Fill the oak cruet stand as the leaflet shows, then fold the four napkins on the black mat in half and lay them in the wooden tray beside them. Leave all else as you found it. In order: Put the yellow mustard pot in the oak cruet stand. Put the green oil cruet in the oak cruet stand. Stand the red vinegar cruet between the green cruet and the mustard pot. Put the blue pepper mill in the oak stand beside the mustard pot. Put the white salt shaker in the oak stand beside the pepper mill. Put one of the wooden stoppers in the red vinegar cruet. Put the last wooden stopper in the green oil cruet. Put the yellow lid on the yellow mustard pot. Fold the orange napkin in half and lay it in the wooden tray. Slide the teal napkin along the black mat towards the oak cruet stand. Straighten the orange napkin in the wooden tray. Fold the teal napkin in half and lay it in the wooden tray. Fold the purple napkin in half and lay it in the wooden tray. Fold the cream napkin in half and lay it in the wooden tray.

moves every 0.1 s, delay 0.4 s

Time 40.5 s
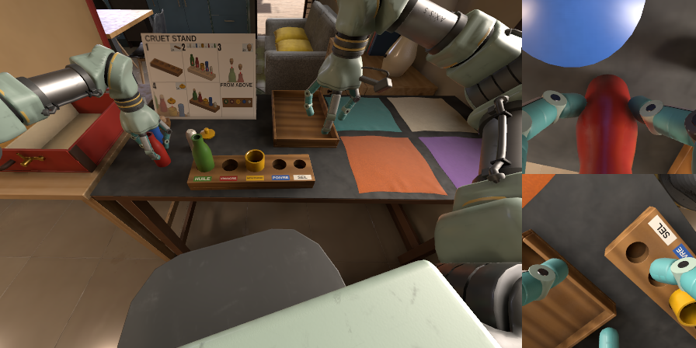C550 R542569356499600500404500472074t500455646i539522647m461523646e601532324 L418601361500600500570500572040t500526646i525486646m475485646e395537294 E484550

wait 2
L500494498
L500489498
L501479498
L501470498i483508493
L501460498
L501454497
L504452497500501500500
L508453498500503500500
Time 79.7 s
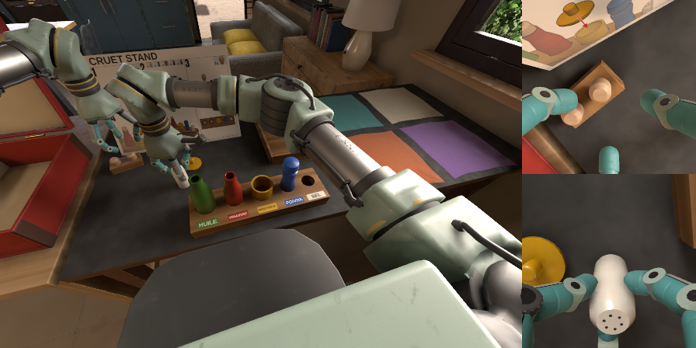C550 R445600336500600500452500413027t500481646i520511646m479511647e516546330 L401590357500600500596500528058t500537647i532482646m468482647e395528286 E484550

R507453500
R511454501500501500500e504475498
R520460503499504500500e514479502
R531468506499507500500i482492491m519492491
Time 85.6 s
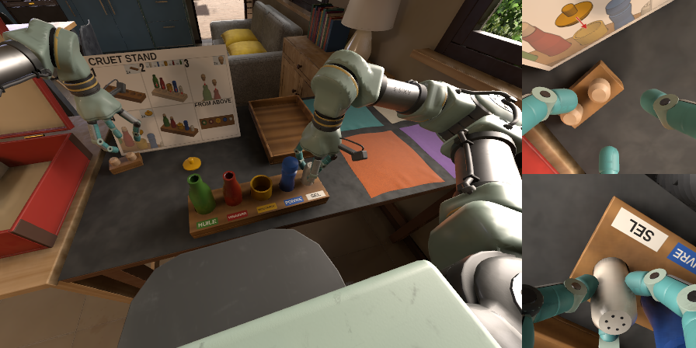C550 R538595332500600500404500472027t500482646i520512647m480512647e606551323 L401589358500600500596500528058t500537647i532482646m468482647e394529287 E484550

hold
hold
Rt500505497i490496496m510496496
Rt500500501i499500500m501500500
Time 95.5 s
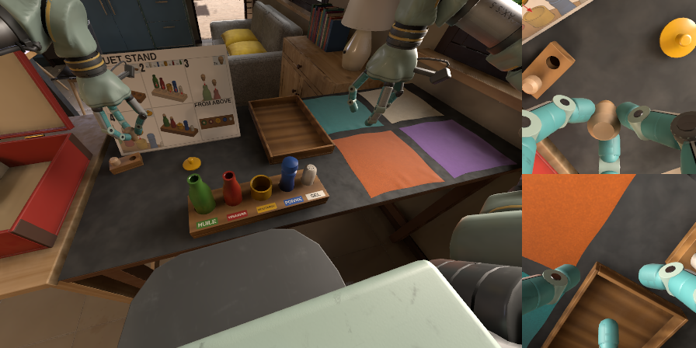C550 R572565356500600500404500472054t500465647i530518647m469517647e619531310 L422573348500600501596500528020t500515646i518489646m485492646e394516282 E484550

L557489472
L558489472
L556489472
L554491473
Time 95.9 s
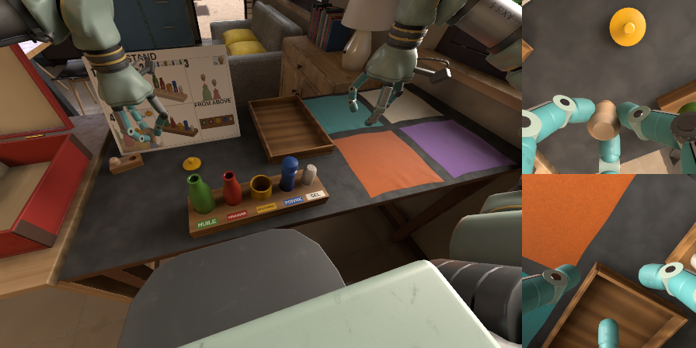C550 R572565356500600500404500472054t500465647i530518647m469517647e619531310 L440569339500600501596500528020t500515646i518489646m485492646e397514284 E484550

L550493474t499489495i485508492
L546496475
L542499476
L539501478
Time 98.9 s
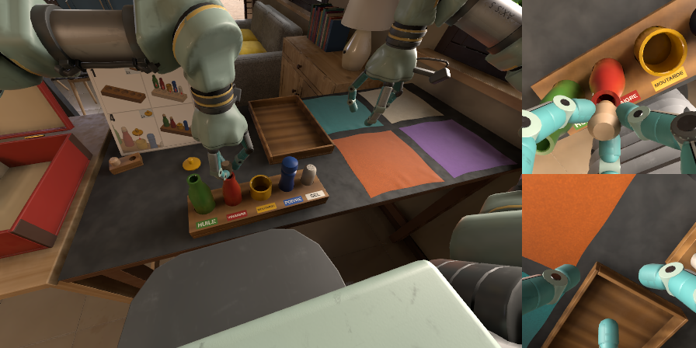C550 R569570361500600500404500472054t500465647i530518647m469517647e616535314 L482578321499600503596500528019t500515646i518489645m485492646e415519301 E484550

L499506498
L499507498
L499506499
L499505499
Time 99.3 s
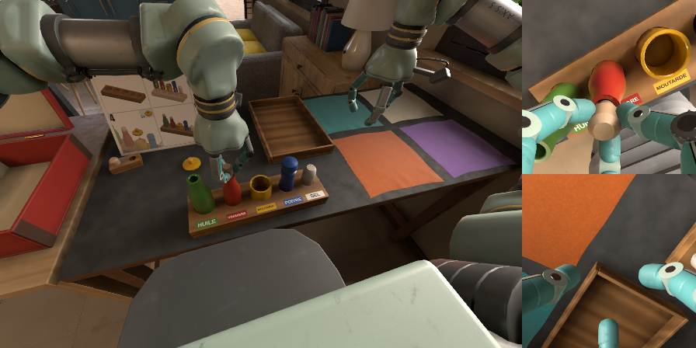C550 R569570361500600500404500472054t500465647i530518647m469517647e616535314 L482581321498600504596501528019t500515646i518489645m485492646e415521302 E484550

L500503499
hold
Lt499484492
R499499499 L499502499t499484492
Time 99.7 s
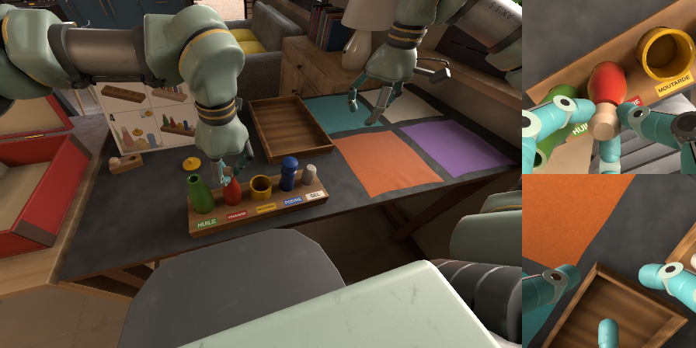C550 R569570361500600500404500472054t500465647i530518647m469517647e616535314 L482583321498600503596501528019t500515646i518489645m485492646e415522302 E484550

Lt499485492
Lt499485492
Lt499485492
Lt499485492
Lt499485492
Lt499485492
L499503499t499485492m523512485
L499504499t499485492
Lt499485492
Lt499485492
L499504499t499485492m522512486
Lt499485492
Lt499485492
Lt498485492
Lt498485492
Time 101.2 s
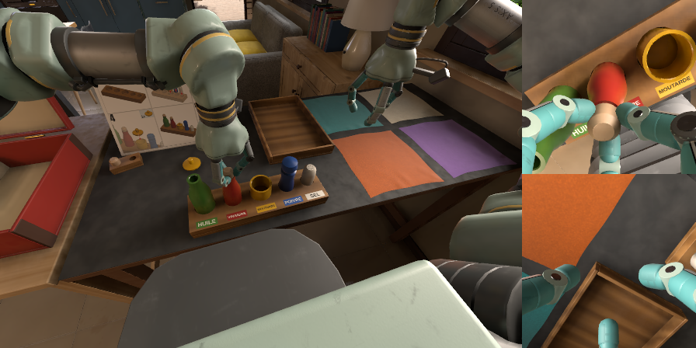C550 R569569357500600500403500474054t500465647i530518647m469517647e615535310 L482582320498600504596500526019t500515645i518489645m485492645e414521302 E484550

Lt498485492
Lt498485492
Lt498485492
L499503499t498485492
L499502499t498485492
L499500499t498485492m523511486
L499498499t498485492
L500497498t498485492
L500496498t498485492m523512485
L500495498t498485492
Lt498485492
Lt498485492
Lt498485492i479512487
L499498499t498485492
Lt498485492
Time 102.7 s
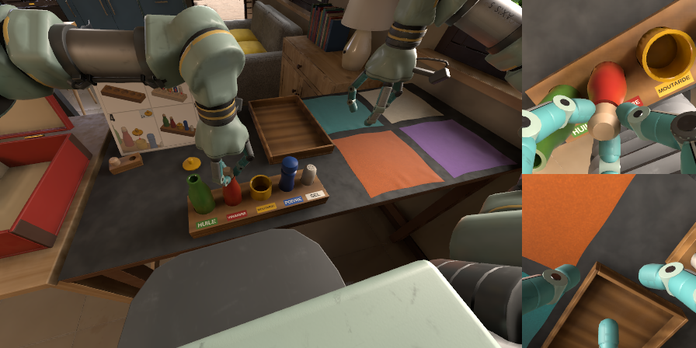C550 R569570361500600500404500472054t500465647i530518647m469517647e616535314 L482583321498600504596501528019t500515645i518489645m485492645e415521302 E484550

Lt498485492
Lt498485492
Lt498481490i475514484m527514481
L499497499t498474484i467519475m535518471
L499495499t498473482i466520473m536519469
L499492498t498473482
L500490498t498473482
Lt498474483
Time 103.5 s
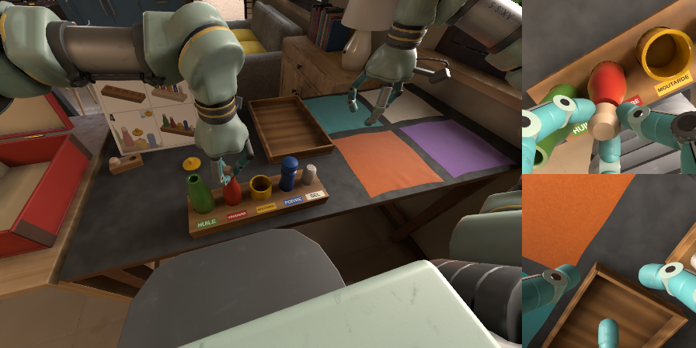C550 R569570361500600500404500472054t500465647i530518647m469517647e616535314 L482582321498600503596501528019t500515645i518490645m486492645e415521302 E484550

L500496499t498474483
L499501499t498474483
L499504499t498474483
L499507499t498474483
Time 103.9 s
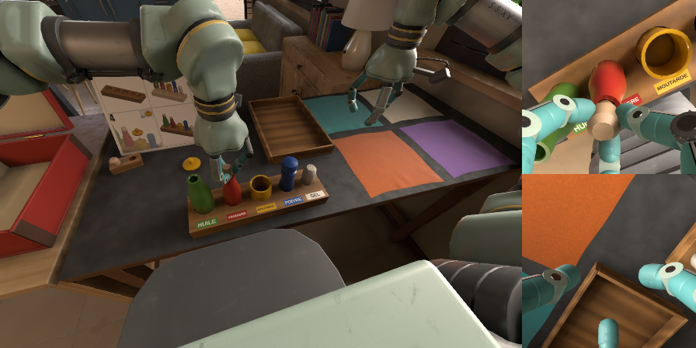C550 R569570361500600500404500472054t500465647i530518647m469517647e616535314 L482580321498600503596501528018t500514645i518490645m486492645e415520301 E484550

L499507499t498474483
L499508498t498474483
L499507498t498474483
L500506498t498474483
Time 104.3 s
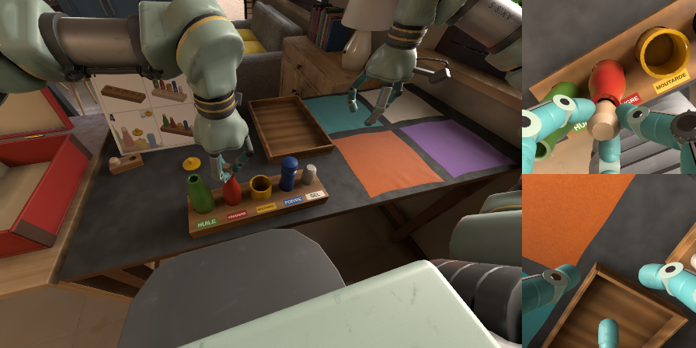C550 R569570361500600500404500472054t500465647i530518647m469517647e616535314 L482580321498600503596501528018t500514645i518490645m486492645e415520301 E484550

L500505499t498474483m536519469
L500505499t498474483
L499506499t498474483e500509503
L499507499t498474483
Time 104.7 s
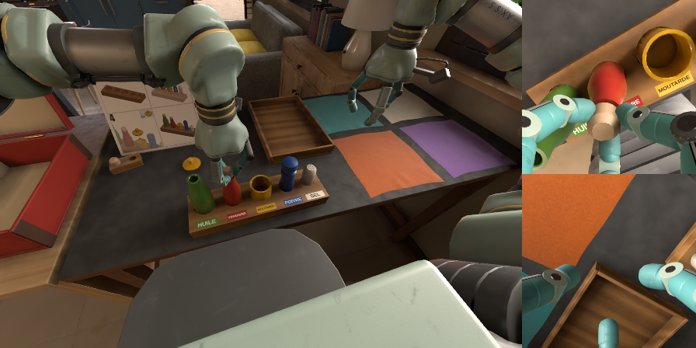C550 R569570361500600500404500472054t500465647i530518647m469517647e616535314 L482583321498600503596501528018t500514645i518490645m486492645e415522302 E484550

L499508499t498474483
L499509499t498474484i465520473
Lt500473482m534520471
L499509499
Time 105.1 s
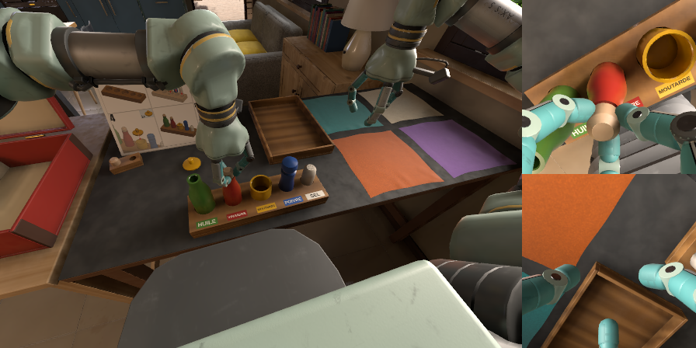C550 R569569357500600500403500474054t500465647i530518647m469517647e615535310 L482583319499600504596500526018t500514645i518490645m486492645e414522302 E484550

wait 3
L499507499
L499505499
L499504499
L499502499
L499500499
L499498499
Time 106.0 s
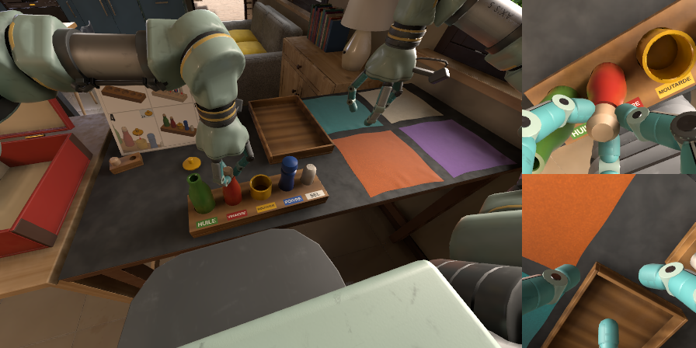C550 R569569357500600500403500474054t500465647i530518647m469517647e615535310 L482583320498600504596500526018t500514645i518489645m486492645e414522302 E484550

L499496499
L499495499
hold
L499496498
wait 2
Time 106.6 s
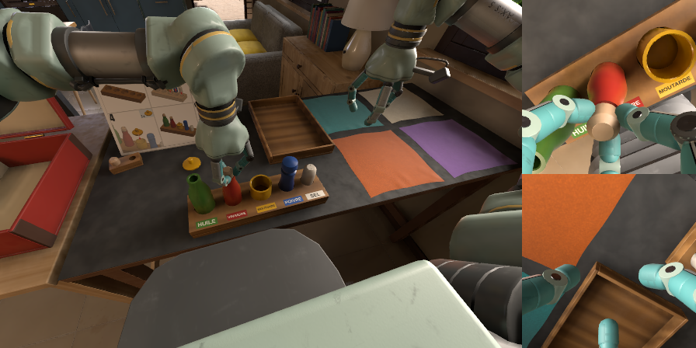C550 R569570361500600500404500472054t500465647i530518647m469517647e615535315 L482583322498600503596501528018t500514645i518489645m486493645e415522302 E484550

hold
L500496499
L500494499
L500491499
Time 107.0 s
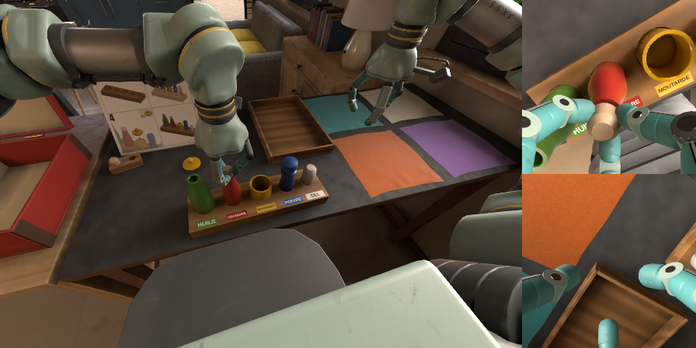C550 R569570361500600500404500472054t500465647i530518647m469517647e615535314 L482582321498600503596501528018t500514645i518489645m486493645e415522302 E484550

L500489498
hold
hold
L499500499
L499504499
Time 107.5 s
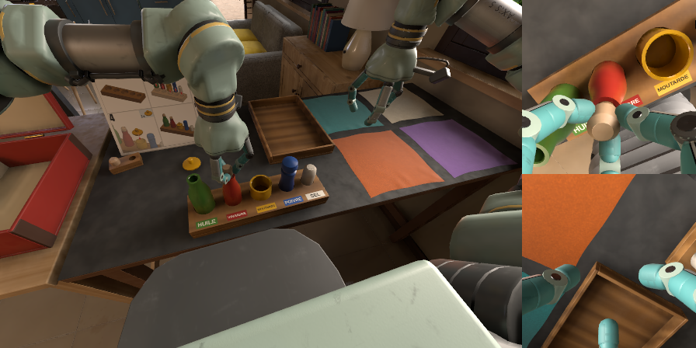C550 R569570361500600500404500472054t500465647i530518647m469517647e615535314 L482581321498600504596501528018t500514645i518489645m486493645e415520301 E484550

L499508499
L499509499
L499509499
L499508498
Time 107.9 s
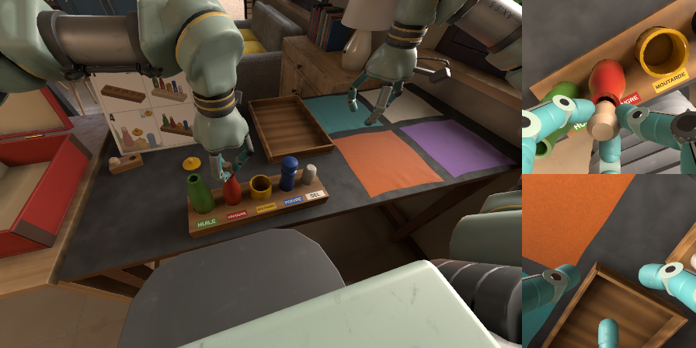C550 R569570361500600500404500472054t500465647i530518647m469517647e615535314 L482579321498600504596501528018t500514645i518489645m486493645e415520301 E484550

L499506498
L499505499i466521473m535518471
L499505499
hold
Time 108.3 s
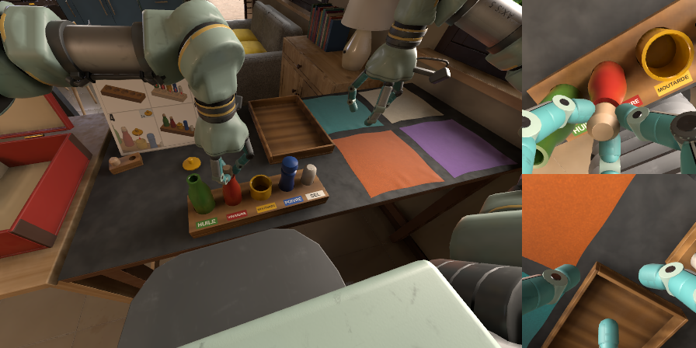C550 R569570361500600500404500472054t500465647i530518647m469517647e615535314 L482582322498600503596501528018t500514645i518489645m486493645e415522302 E484550

hold
L499504499
L499502499
L499501499
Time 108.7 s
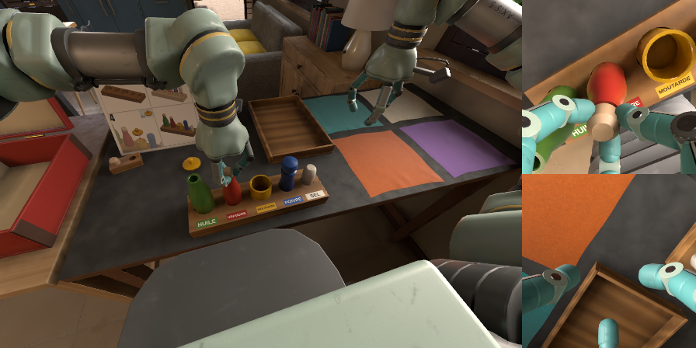C550 R569570361500600500404500472054t500465647i530518647m469517647e615535315 L482583322498600504596500528018t500514645i518489645m486492645e415523302 E484550

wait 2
Lt500479487i473517482m528515480
Lt500492497i490506496m511506495
Lt500501500i500500501m499500500
Lt500502500i501499500m498499500
Lt500503500i502499500m498499500
Lt500504500i503498500m498498500
Lt500514500i510494500m490493500
Lt500513501m490493501
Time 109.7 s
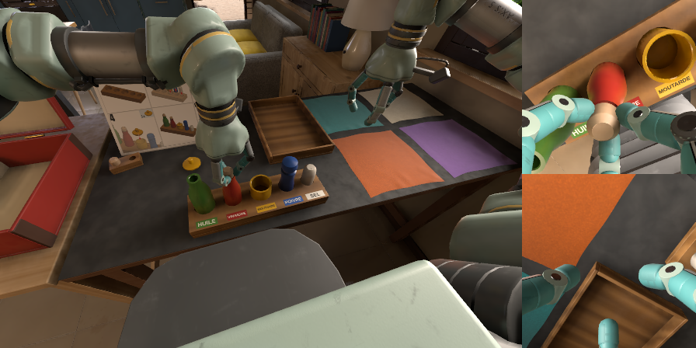C550 R569570361500600500404500472054t500465647i530518647m469517647e615535315 L482583322498600504596500528021t500515645i520489646m484492646e415523302 E484550

Li505497501m492495501
Li499500501
hold
Li498501500
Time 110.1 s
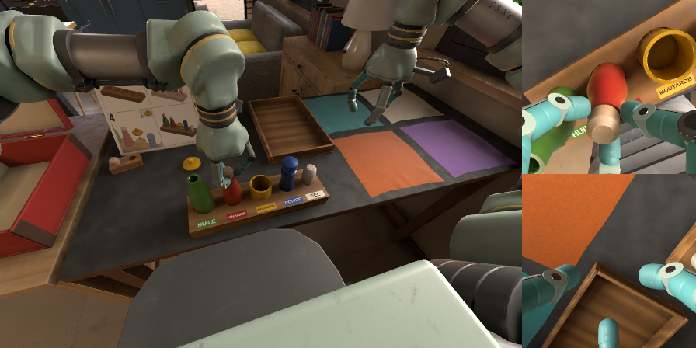C550 R569570361500600500404500472054t500465647i530518647m469517647e615535314 L482584321498600503596501528036t500524645i525485646m479488646e415523302 E484550

hold
hold
L499496499
L499492499
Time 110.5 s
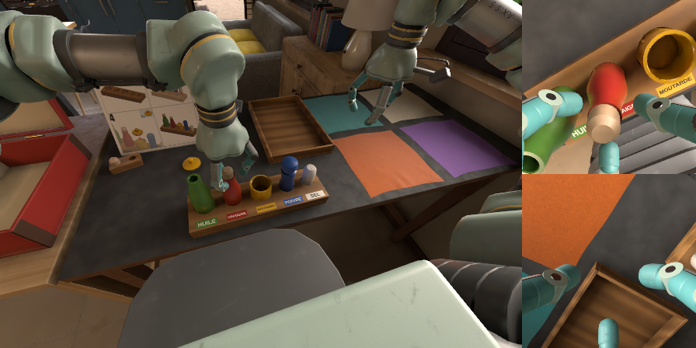C550 R569570361500600500404500472054t500465647i530518647m469517647e615535314 L482584321498600503596501528045t500531646i527484647m474485647e415523302 E484550

L499486499499500499500
L499480499
L496474500498500499500
L493472502498500499500
L484474506498500499500
L475479510
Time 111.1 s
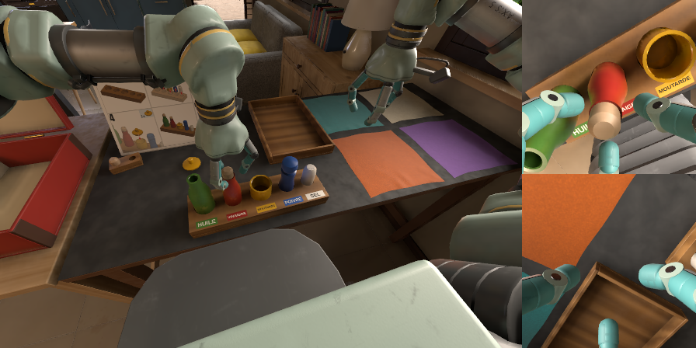C550 R569570361500600500404500472054t500465647i530518647m469517647e615535314 L482581322499600503596500528045t500531646i527484647m474485647e415521302 E484550

L463486514
L455491517
L449495519
L446497521
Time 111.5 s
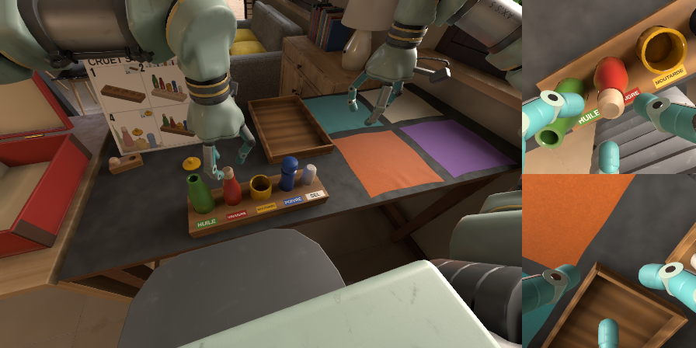C550 R569570361500600500404500472054t500465647i530518647m469517647e615535314 L479573323500600501596500528045t500531646i527484647m474485647e412516298 E484550

L444500521500500500500
L443504520
L442508519
L441511519
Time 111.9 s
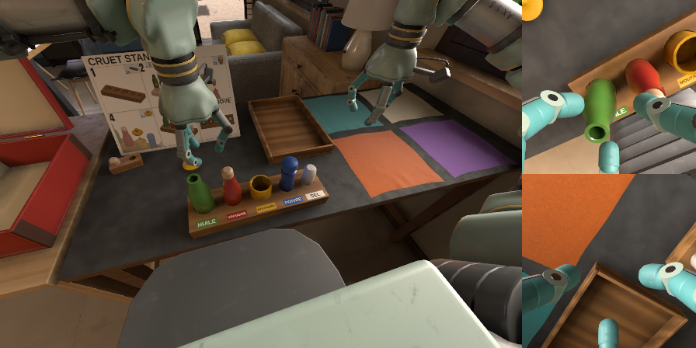C550 R568570361500600500404500472054t500465647i530518647m469517647e615535314 L465571329500600500596500528045t500531646i527484647m474485647e403515293 E484550

L440513519
L439514518
L439514518
L439514518
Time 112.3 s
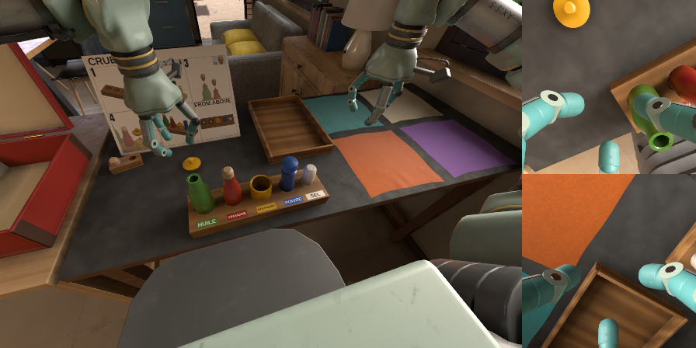C550 R569570361500600500404500472054t500465647i530518647m469517647e616535314 L447572336500600500596500528045t500531646i527484647m474485647e394517288 E484550

L439514518
L439514518
L439514518
L439514518
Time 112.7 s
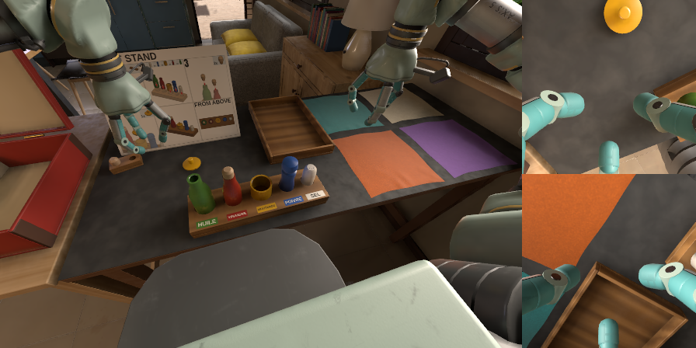C550 R572565356500600500404500472054t500465647i530518647m469517647e619531310 L431572338501600500596500528045t500531646i527484647m474485647e390516279 E484550

L440514518
L442515517
L450517514
L459520511
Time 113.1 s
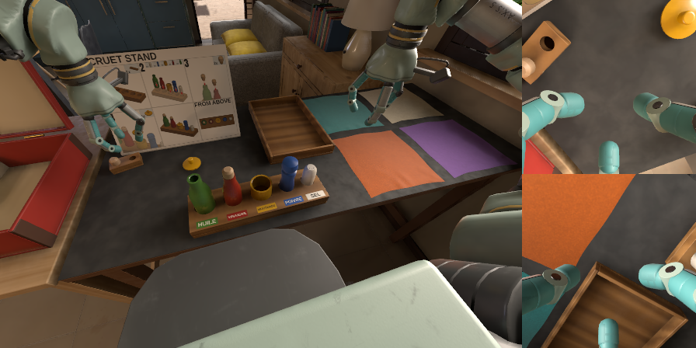C550 R572565356500600500404500472054t500465647i530518647m469517647e619531310 L412577344501600500596500528045t500531646i527484647m474485647e387520277 E484550

L473525507
L484528504
L492529501
L496526500
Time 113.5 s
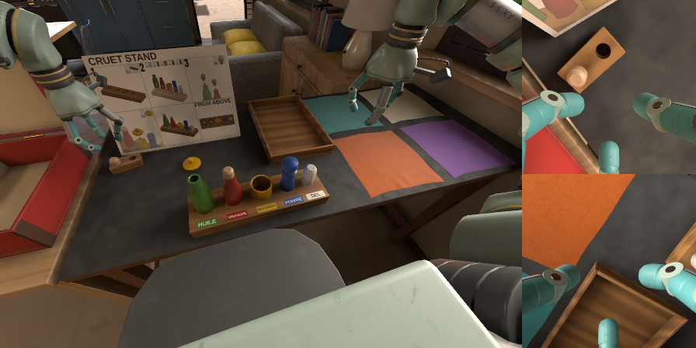C550 R572565356500600500404500472054t500465647i530518647m469517647e619531310 L394583350501600500596499528045t500531646i527484647m474485647e387524279 E484550

L499520499
L500514499
L500507498
L500503498
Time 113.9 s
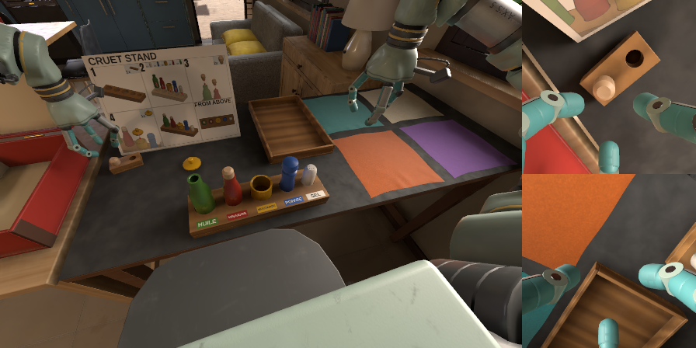C550 R572565356500600500404500472054t500465647i530518647m469517647e619531310 L388592351500600500596500528045t500531646i527484647m474485647e387530280 E484550

hold
hold
hold
L500500499
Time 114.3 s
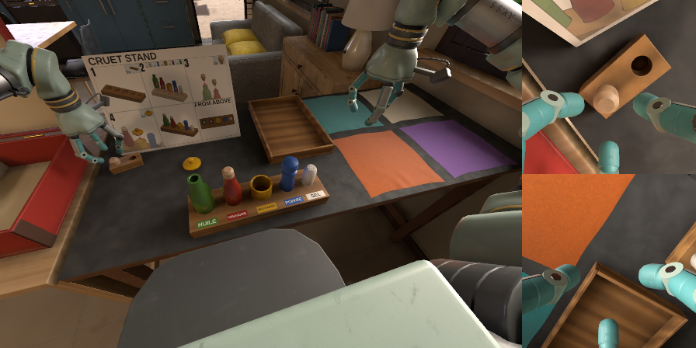C550 R572565356500600500404500472054t500465647i530518647m469517647e619531310 L388596352500600500596500528045t500531646i527484647m474485647e386532281 E484550

L500502499
L500506499
L500509498
L500513498
L500514498
